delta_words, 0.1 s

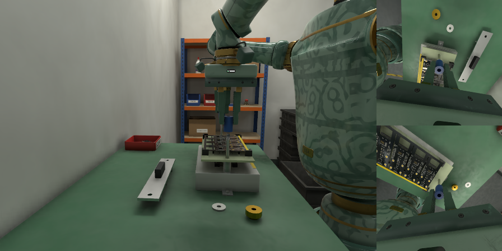R 110 79 765, 1 100 0, -65 0 76, 20. L 93 78 539, 0 100 0, -100 0 7, 20. Base. Camera 249, 0 17 99, 100 0 0

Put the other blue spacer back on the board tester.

R down 13 tipaway 0 close 6 L right 1 down 13 tipaway 0 close 6 B500500500
